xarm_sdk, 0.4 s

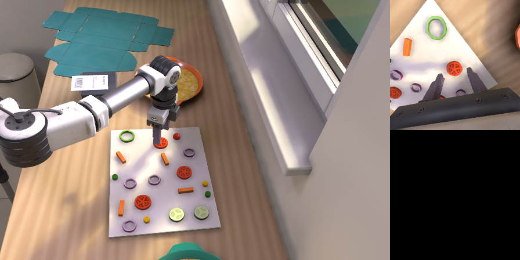R 766 35 57, 0 0 -100, 32 95 0, 55. Base. Camera 802 -685 815, 6 70 -71, 100 1 10
arm.set_servo_cartesian([765.6, 34.9, 56.9, -179.7, -0.2, 161.6])
arm.set_gripper_position(427)
base.move(0.0, 0.0, 0.0)

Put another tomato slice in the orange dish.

arm.set_servo_cartesian([765.5, 34.5, 46.8, -179.6, -0.2, 161.6])
base.move(0.1, 0.0, 0.0)
